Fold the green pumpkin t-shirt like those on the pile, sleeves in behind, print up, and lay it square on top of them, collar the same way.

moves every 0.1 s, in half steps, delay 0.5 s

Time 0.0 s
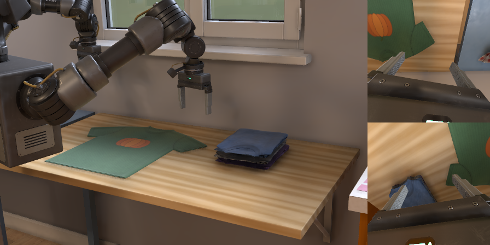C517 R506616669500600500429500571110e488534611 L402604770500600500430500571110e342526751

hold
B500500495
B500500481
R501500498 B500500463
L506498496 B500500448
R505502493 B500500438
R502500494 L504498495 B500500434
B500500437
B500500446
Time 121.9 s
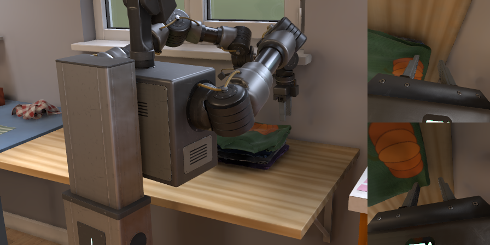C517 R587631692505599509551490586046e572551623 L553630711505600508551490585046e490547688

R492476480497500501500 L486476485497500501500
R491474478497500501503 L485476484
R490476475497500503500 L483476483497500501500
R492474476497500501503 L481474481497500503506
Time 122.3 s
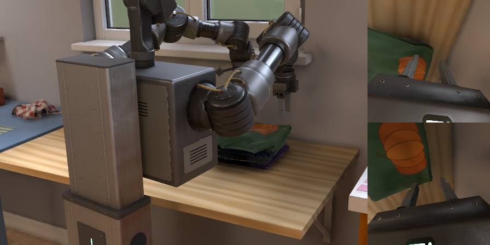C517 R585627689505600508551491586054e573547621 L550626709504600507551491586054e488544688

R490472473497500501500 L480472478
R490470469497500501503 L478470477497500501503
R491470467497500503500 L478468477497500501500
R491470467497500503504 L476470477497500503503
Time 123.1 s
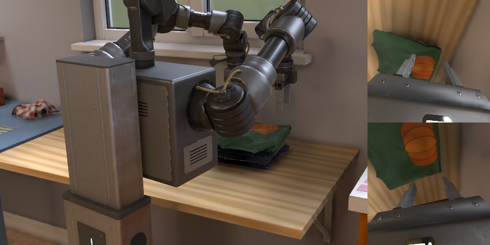C517 R582617679503600505551494586063e577538613 L544617702503600505551495586063e480535689

R491470461 L477470475
R490472462497500503503e505472468 L477472475497500503504e477468487
R492470463 L475472474e478466484
R495470462497500503503 L477472475497500503503e479470488
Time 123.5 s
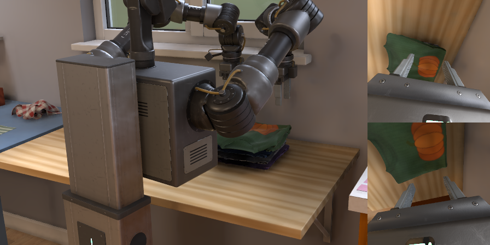C517 R580611672502600504551496586070e579532607 L539611697502600503551497586070e476530690

R492472463497500501500e503472469 L478472477
R493478468 L481476481
R495486479 L486486486
hold
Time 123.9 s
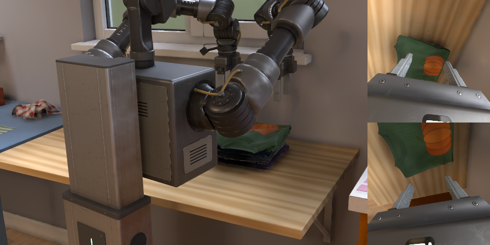C517 R578605665501600502551498586077e581527601 L535605693500600501551499586077e472525688

hold
hold
hold
hold
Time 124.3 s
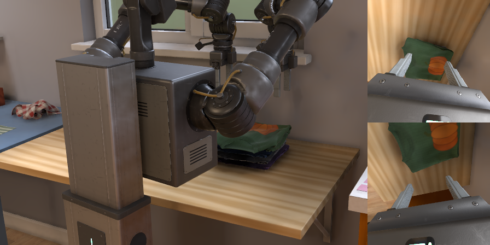C517 R577600659500600501551499586080e581522596 L531600689500600500551500586080e468521687

hold
hold
hold
hold
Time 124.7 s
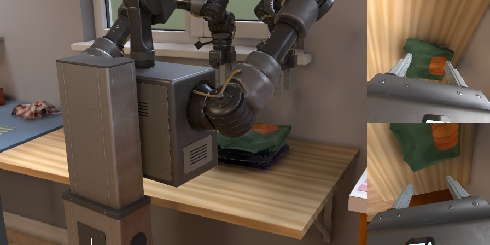C517 R577601659500600501551499586080e581522595 L531600689500600500551500586080e468521687

hold
hold
hold
hold
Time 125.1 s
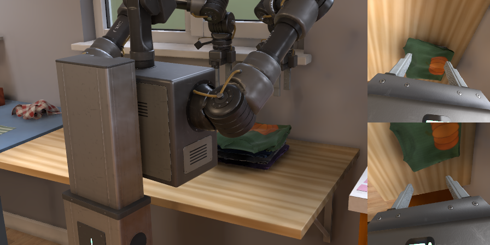C517 R577601659500600501551499586080e581522595 L531600689500600500551500586080e468521687

hold
hold
hold
hold
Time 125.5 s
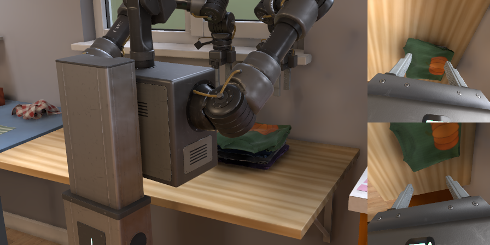C517 R577600659500600501551499586080e581522595 L531600689500600500551500586080e468521687

hold
hold
hold
hold
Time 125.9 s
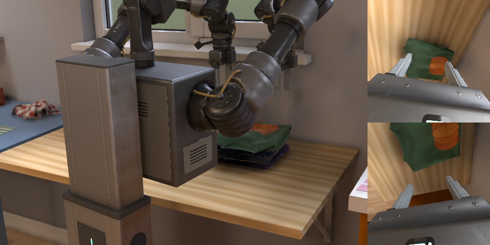C517 R577601659500600501551499586080e581522595 L531600689500600500551500586080e468521687

done
